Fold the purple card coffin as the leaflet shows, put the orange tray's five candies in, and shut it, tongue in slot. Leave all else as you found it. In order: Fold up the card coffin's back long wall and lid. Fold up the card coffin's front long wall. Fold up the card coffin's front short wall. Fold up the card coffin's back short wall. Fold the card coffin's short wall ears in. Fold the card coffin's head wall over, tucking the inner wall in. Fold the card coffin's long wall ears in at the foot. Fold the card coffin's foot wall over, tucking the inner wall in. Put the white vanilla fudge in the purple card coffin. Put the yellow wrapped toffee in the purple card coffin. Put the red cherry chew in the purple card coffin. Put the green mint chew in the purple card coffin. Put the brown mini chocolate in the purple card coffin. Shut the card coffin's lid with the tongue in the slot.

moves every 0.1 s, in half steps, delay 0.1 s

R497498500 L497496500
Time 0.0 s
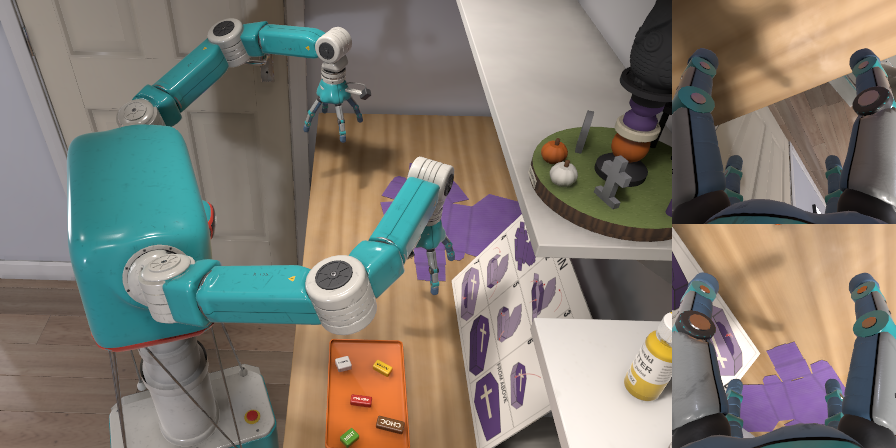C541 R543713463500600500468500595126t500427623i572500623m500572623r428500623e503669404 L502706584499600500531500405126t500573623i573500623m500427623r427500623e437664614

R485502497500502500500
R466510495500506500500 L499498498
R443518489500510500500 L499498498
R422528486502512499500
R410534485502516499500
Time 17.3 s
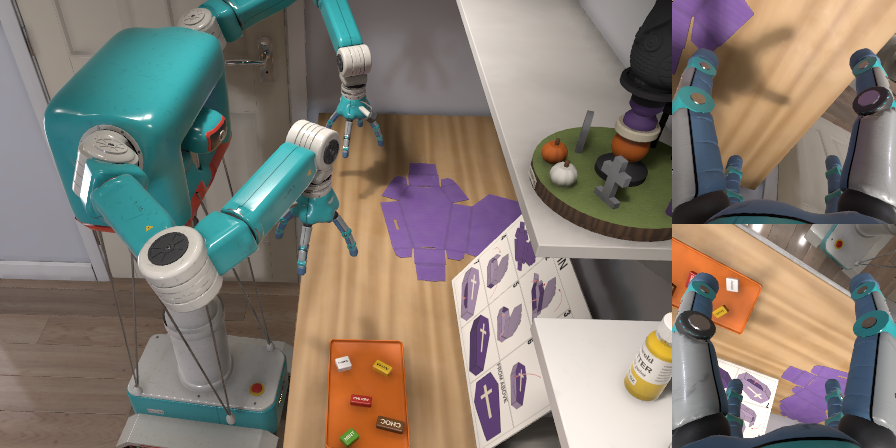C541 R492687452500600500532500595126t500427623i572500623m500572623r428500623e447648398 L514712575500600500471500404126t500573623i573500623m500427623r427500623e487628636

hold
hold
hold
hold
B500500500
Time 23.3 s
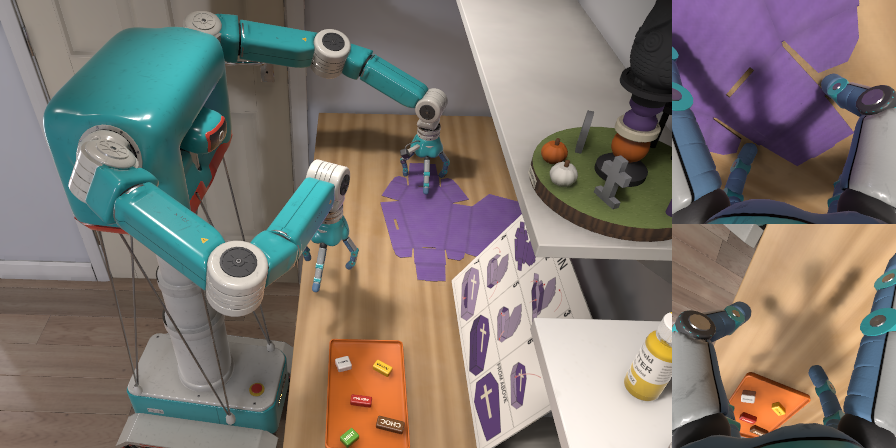C541 R498724478500600500596500473075t500455623i593500612m500544623r407500612e462672415 L564746583500600500400500507083t500549623i596500608m500452623r407500612e500668606

Lt500493498m500506498
Lt500494500i498500502m500508500r498500498
Lt500489500i495500504m500512498r501500501
Li495500504r503500502
Lt500490499i495500504r503500503
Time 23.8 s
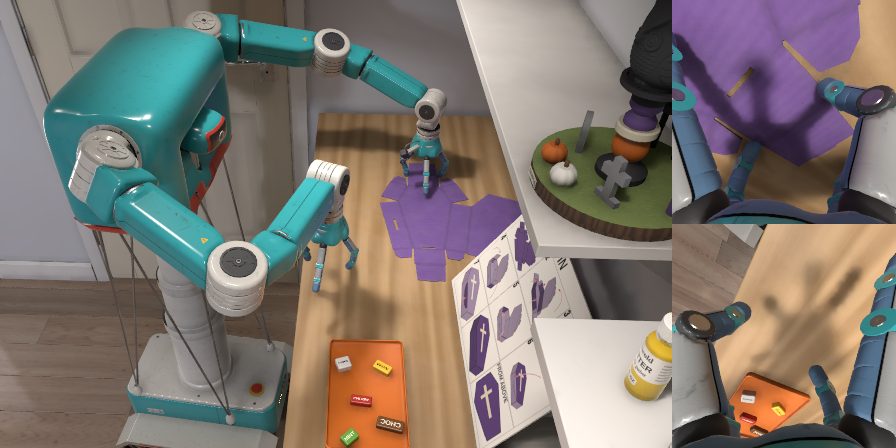C541 R498724478500600500596500473075t500455623i593500612m500544623r407500612e462672415 L564746583500600500400500507071t500544622i593500611m500460621r409500613e500668607

Li495500504r503500502
L498506501i495500504r505500503
R498500501 Li494500504r505500503
R500510500 L498502501i494500504r505500503
R500524500 L498500501497500500500i495500503r505500503
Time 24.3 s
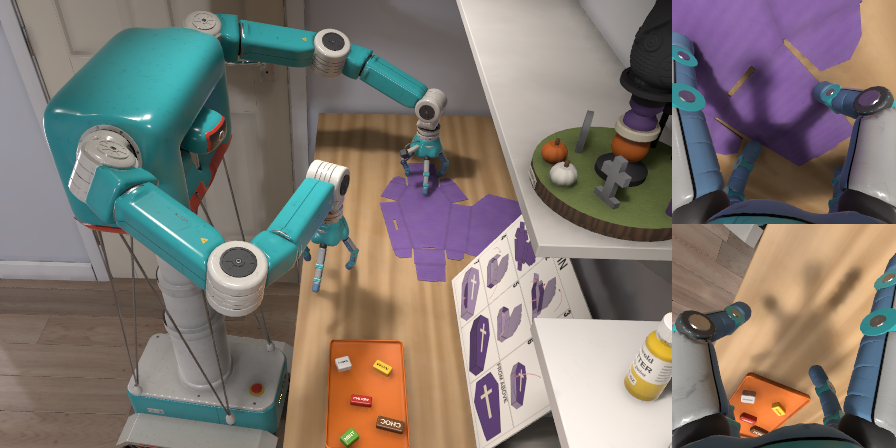C541 R498725478500600500596500473075t500455623i593500612m500544623r407500612e462672415 L564746583500600500400500507068t500541622i586500616m500460621r415500617e500668607

R497542500 L497494500i496500502r505500503
R497552500e494522502 L489488499496500498500e500480524
R497546500 L469488495496504498500i497500501r503500501e498468547
R497532500 L447490491497506500500
R497516500 L433496487498506501500
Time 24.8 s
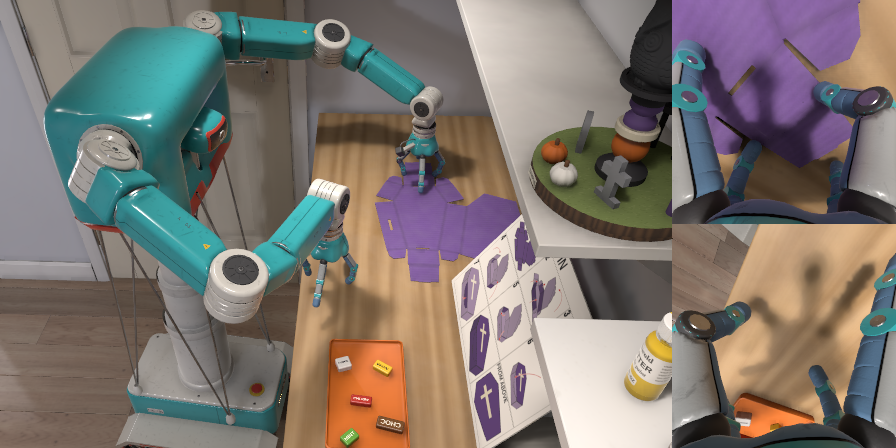C541 R498737478500600500596501473075t500455623i593500612m500544623r407500612e460677416 L559745582500600497400500509068t500541622i580500619m500460621r421500620e500664612

L427496484499506498500
L426496485499506498500
L426496485498506501500e492472531
L425498483500508503500
L425498483500508500500
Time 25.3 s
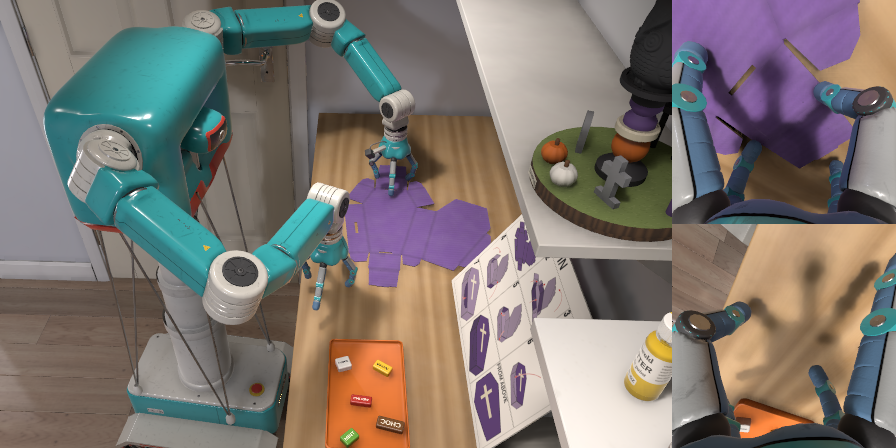C541 R497738478500600500596500473075t500455623i593500612m500544623r407500612e460678416 L539745578500600496401500515068t500541622i579500620m500460621r421500620e497656626

L426498485500506500500
L429498485500506500500
L442498473500508500500
L459498459500508500500
L479498442498508501500
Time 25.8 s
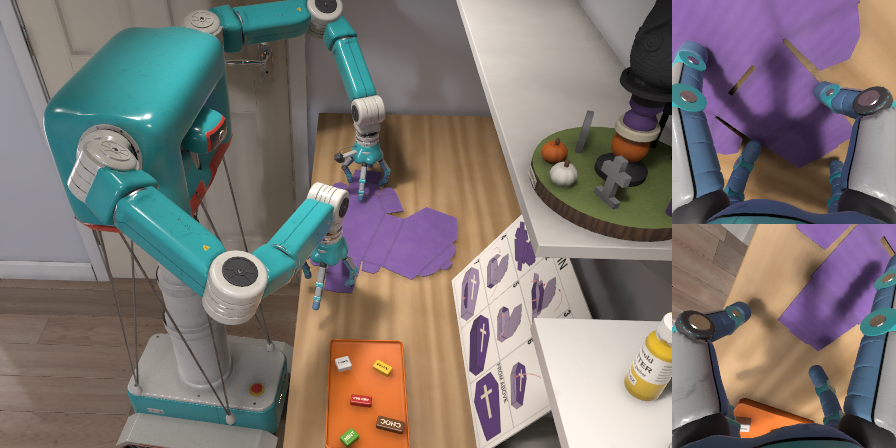C541 R497738478500600500596500473075t500455623i593500612m500544623r407500612e460678416 L522745572500600497402500521068t500541622i579500620m500460621r421500620e495652630

L495496433498508501500e519506446
L500496442500506500500
L500498457
L500500479502502499500
L499504496504502499500
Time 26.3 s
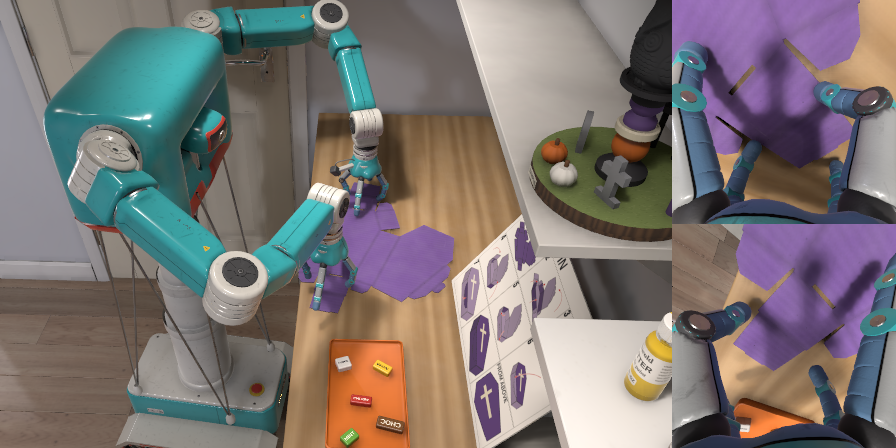C541 R498738478500600500596500473075t500455623i593500612m500544623r407500612e460678416 L520745558499600497404500526068t500541622i579500620m500460621r421500620e499654619

L500508500506500498500
L499512498507500496500
L497512500507500496500
L497514500506500498500
hold
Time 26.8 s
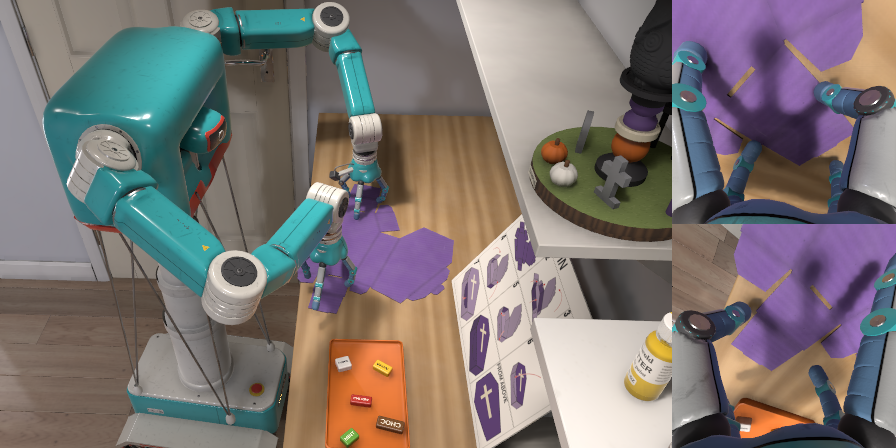C541 R497738478500600500596500473075t500455623i593500612m500544623r407500612e460678416 L520746558501600503404500527068t500541622i580500619m500460621r421500620e500654615

hold
hold
hold
hold
R503498500
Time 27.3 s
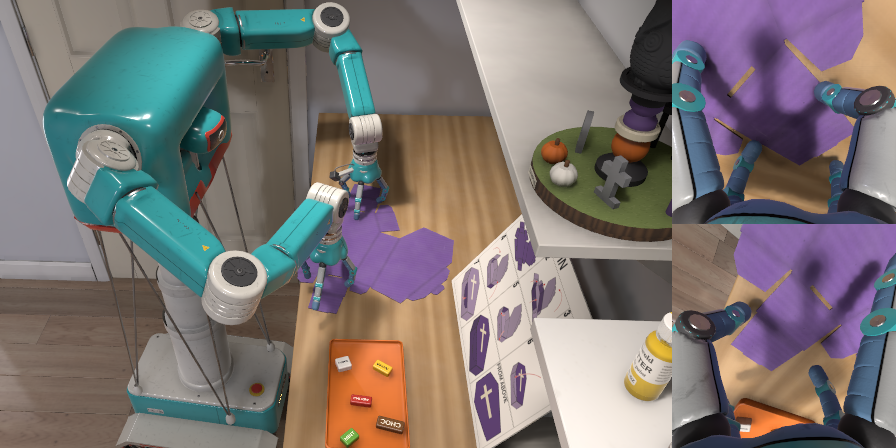C541 R497738478500600500596500473075t500455623i593500612m500544623r407500612e460678416 L520746558501600503404500527068t500542622i580500619m500460621r421500620e500654614

hold
hold
hold
R500508500t500503500i503500497m500496500r497500497
R500518497t500507499i502500499m500490499r498500499
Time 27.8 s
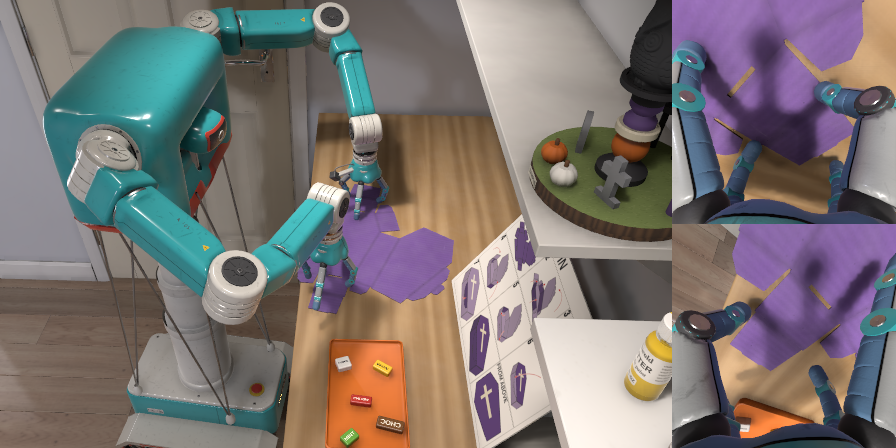C541 R498738478500600500596500473075t500455623i593500612m500544623r407500612e460678416 L520746558501600503404500527068t500542622i580500619m500460621r421500620e500654614

R502526496500498500500t500501500m500499500
R503528497t500498500i503500497r497500497
R502524499i503500497m500505500r497500497
R500518500
R500512500
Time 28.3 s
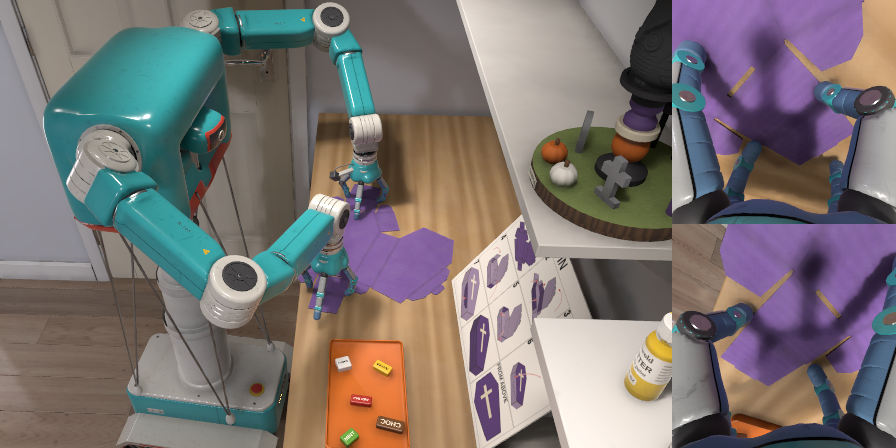C541 R498745477500600500597500474072t500457623i595500609m500543623r405500609e459682417 L520746558501600503404500527068t500542622i580500619m500460621r421500620e500654614

R500508500
hold
L498514501
hold
Rm500502501
Rt500505496m500496496
R499508498t500506495m500495495
R499508498499500498500t500506495m500494495
R500506500t500506495m500494495
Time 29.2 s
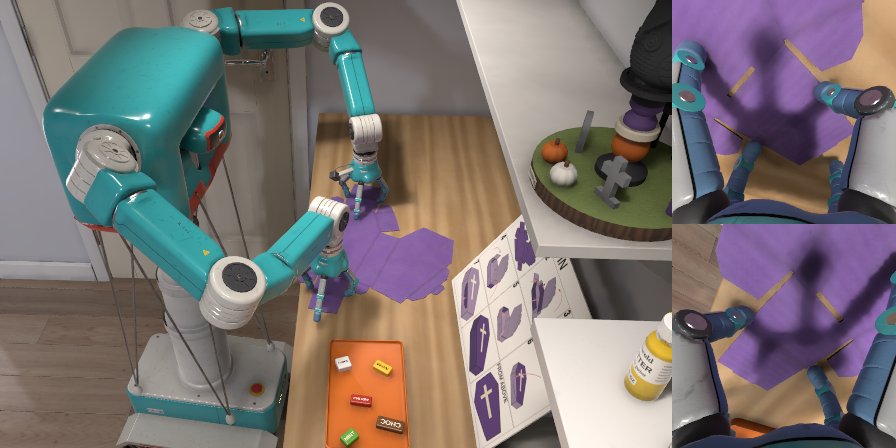C541 R498746477500600500597500474067t500460620i596500608m500540620r404500608e459682417 L520746558500600503404500527068t500542621i580500619m500460621r421500620e500654614

R500506500t500505499i500500501m500496500r500500501
Rt500506500i497500503m500491499r503500503
Ri495500504r505500504
Rt500504500i493500506r507500506
Ri494500504r506500504
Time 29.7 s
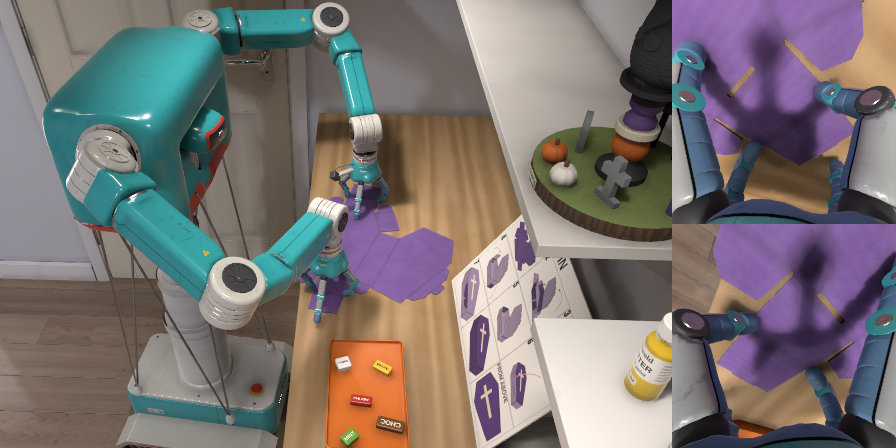C541 R498747477501600500597499474061t500464617i594500611m500538618r406500611e459683417 L520746558501600503404500527068t500542621i580500619m500460621r421500620e500654614

Rt500506498i497500502m500488497r503500502
Rt500511497m500483495
Ri495500503m500481494r505500503
R500502500503500500500t500512496m500480494
R498498501t500513495i495500503m500479493r505500503
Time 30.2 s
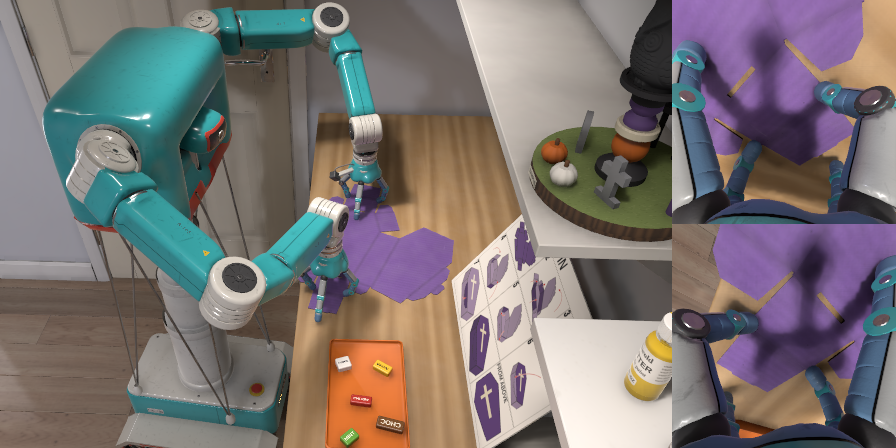C541 R498747477501600500597499474061t500464617i587500616m500538618r413500616e459683417 L520746558501600503404500527068t500542621i580500619m500460621r421500620e500654614

R497492503494500502500t500514495i495500503m500478493r505500503
R500484506485500505500
R501480507480500507500t500515495i495500503m500478492r504500502
R502480509477500507500
R503478513474498507500t500515494r503500501
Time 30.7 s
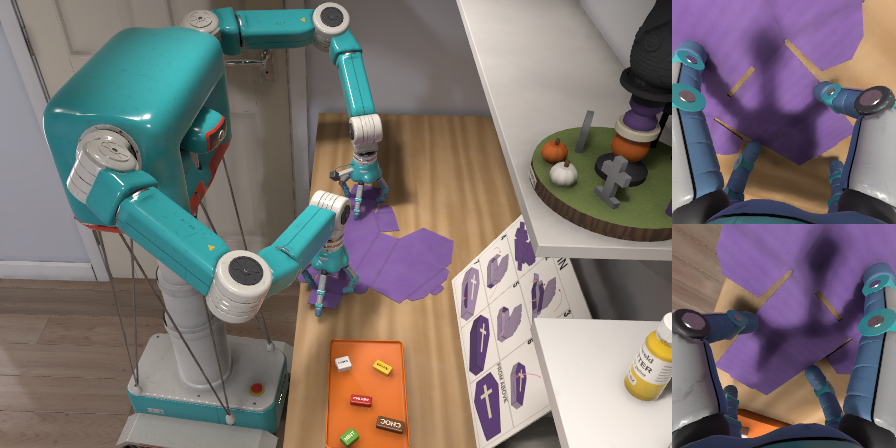C541 R498744478498600492596500474061t500464618i581500619m500538618r420500620e462681421 L520746558500600503404500527068t500542622i580500619m500460621r421500620e500654614

R503478516474500507500r503500501
R502482514478500506500
R502488511483500504500
hold
hold
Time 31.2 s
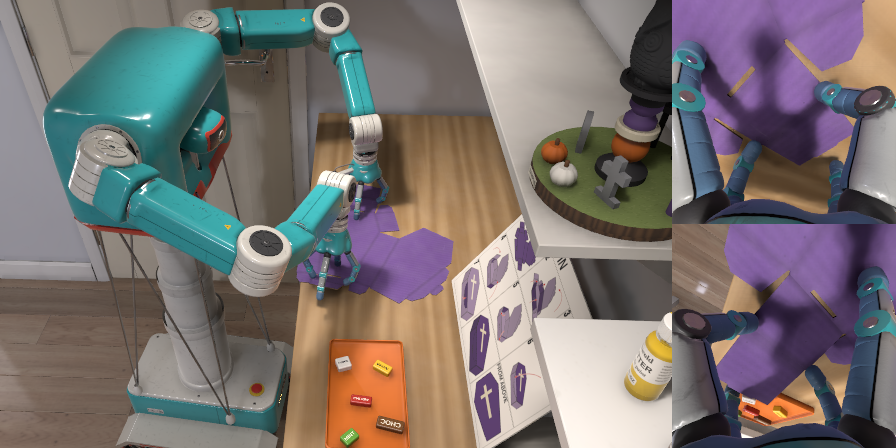C541 R498740480492595471597500474060t500464618i578500621m500538618r424500621e469678432 L520746558500600503404500528068t500542622i580500619m500460621r421500620e500654614

R501498502
hold
Rt500511496m500483495
R500500500t500504499m500494499
R499502498504500499500t500499501m500501501
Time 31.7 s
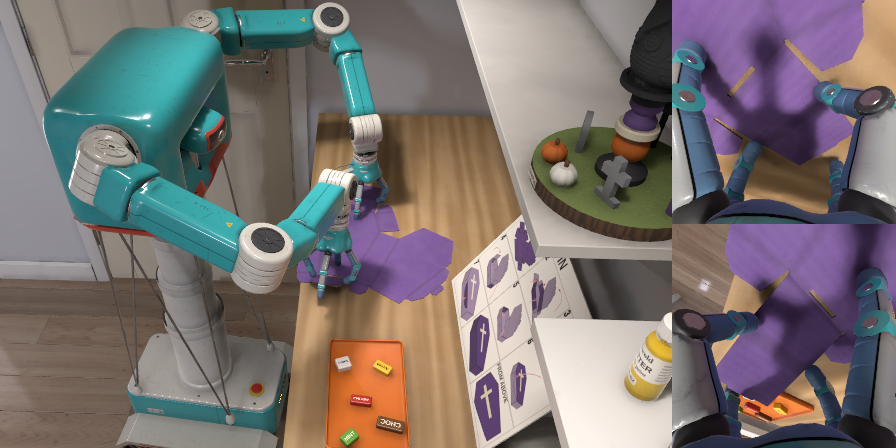C541 R498740480492595470597500474060t500464618i578500621m500538618r424500621e470678433 L520746558500600503404500528068t500542621i580500619m500460621r421500620e500654614

R499498496507500499500t500498502m500502502
R499490493510500496500t500496504m500504504
R499474490519500494500t500493504i503500498m500506504r496500498
R498462489530500492500t500491503i510500494m500508503r488500494e473482439
R497462487533500490500t500493502i511500493r486500492
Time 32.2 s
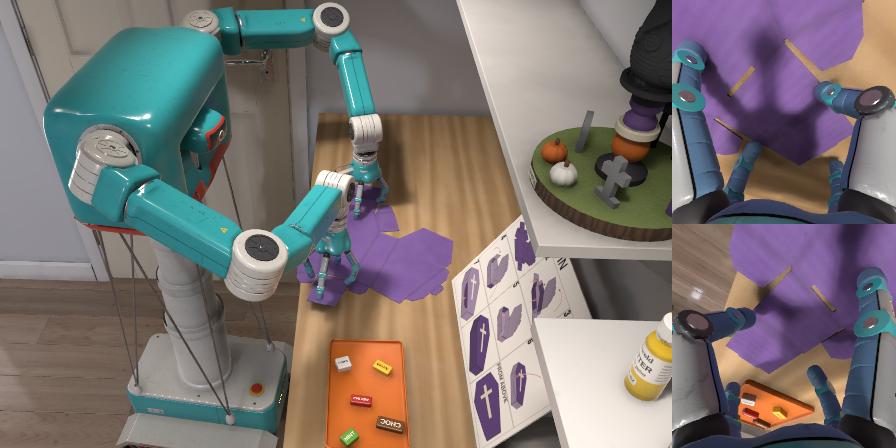C541 R498738479495598479597500474069t500459621i578500621m500542622r424500621e467677427 L520746558500600503404500528068t500542622i580500619m500460621r421500620e500654614

R498468489529500491500t500495501i511500493r487500492
R500480494517498496500i510500492r491500493
Ri508500494r493500495
hold
hold
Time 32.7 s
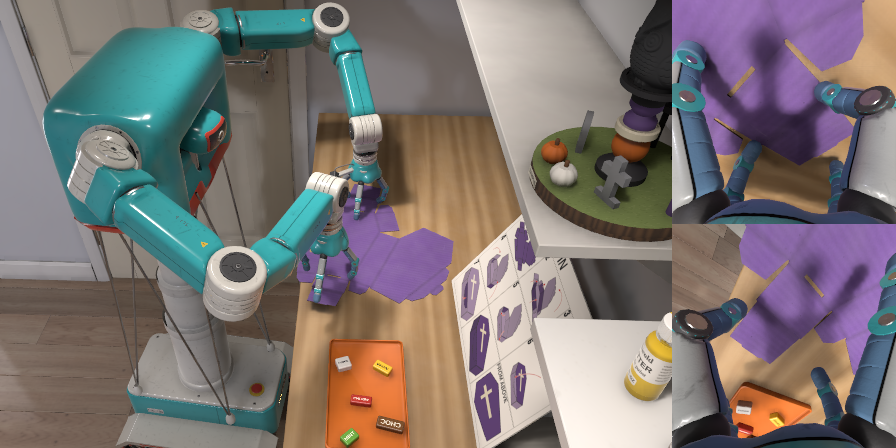C541 R498731477501600500597499475082t500452623i593500611m500548623r406500611e461675415 L520746558500600503404500528068t500542621i580500619m500460621r421500620e500654614

hold
Rt500512503i491500507m500496502r507500506
Rt500530504i466500519m500487506r530500517
Rt500548499i442500522m500476507r554500521
Rt500557486i435500515m500476505r562500514
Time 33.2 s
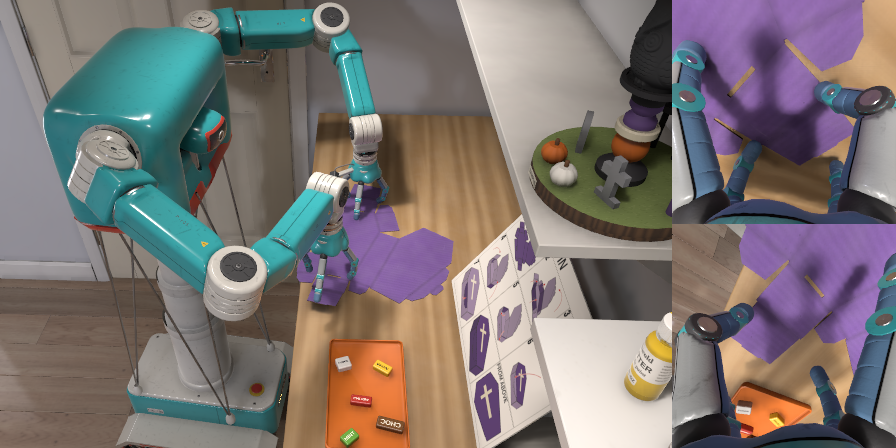C541 R498731477501600500597499475068t500463626i586500616m500545625r415500617e461675415 L520746558500600503404500528068t500542621i580500619m500460621r421500620e500654614

Rt500545483i453500506r543500505
Ri474500500r520500500
Rt500506496i488500499m500496500r507500499
Rt500499500i490500496m500492497r512500496
Rt500491506i490500487m500489488r507500488
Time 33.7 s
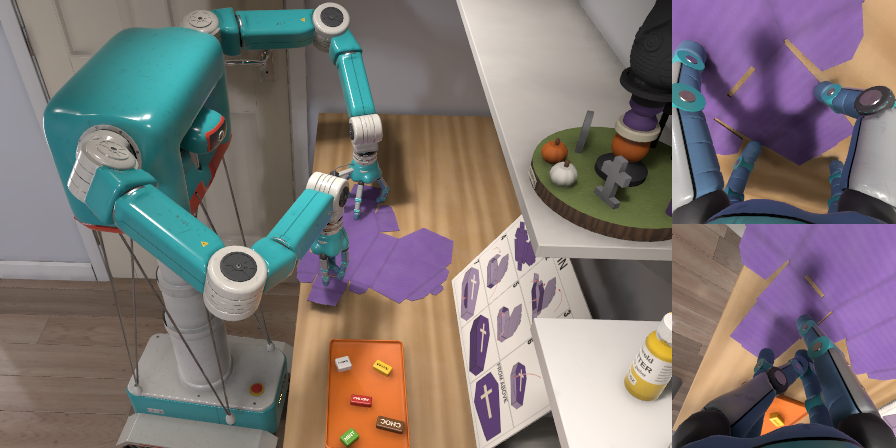C541 R498731477501600499597499475000t500519614i524500632m500525631r478500632e461675415 L520746558500600503404500528068t500542621i580500619m500460621r421500620e500654614

Rt500486507i494500472m500491472r506500471
Rt500482509i504500465m500499464r495500464
Rt500485508i509500473m500496467r490500472
Rt500491504i507500485m500499479
Rt500497501m500503494
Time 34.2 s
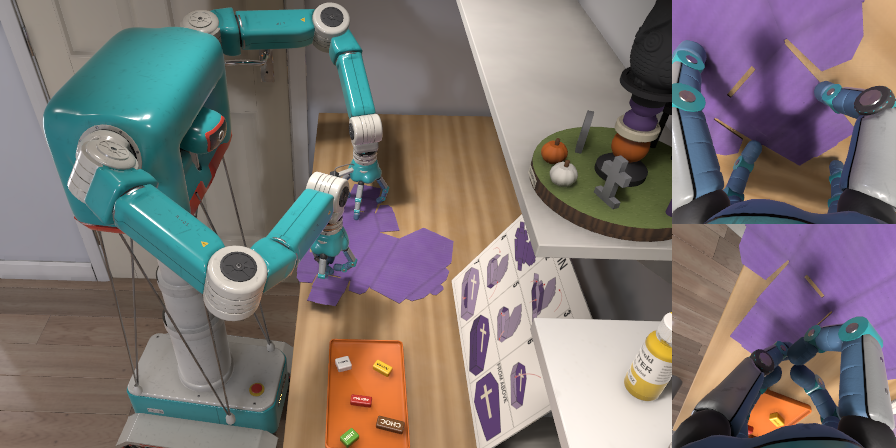C541 R498731477501600500597499475001t500503623i515500596m500517598r486500596e461675415 L520746558500600503404500528068t500542621i580500619m500460621r421500620e500654614

Ri502500498m500503498
R503498497502498499500t500499500 Lt500492500m500511498r499500500
R511498491500482494500 L497512503499498498500t500486498m500518495
R520500483498460491500 L496510501t500482497i498500501m500523493r501500501
R532500475498436486500 L496506501496498498500i497500502r503500501
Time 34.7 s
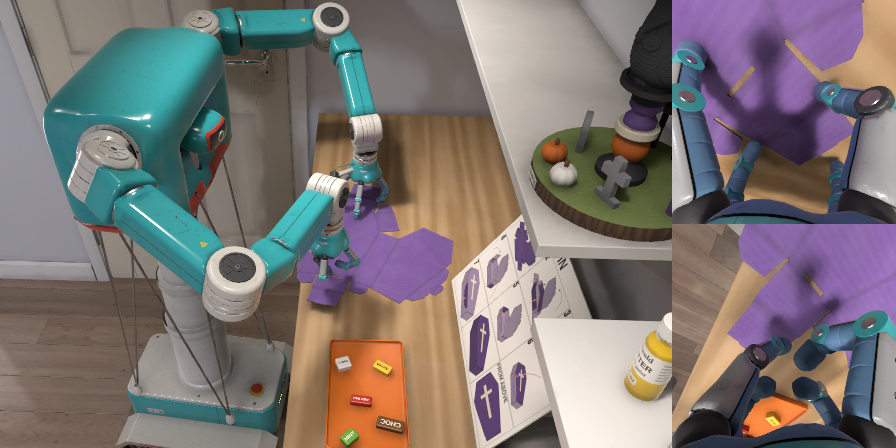C541 R499731477503600500598498480006t500500623i519500591m500520591r481500591e460674415 L520746558500600503404500527068t500542622i580500619m500460621r420500620e500654615

R541500467500418482500 L496500501493500498500t500482496m500524492
R544500465499412480500 L494494500492500494500i497500502r503500501
R544500465497410479500 L494488500492500488500i497500501m500525492
R542500463497408479500 L496482501493500485500
R544500462497408479500e479486476 L497480503494498484500
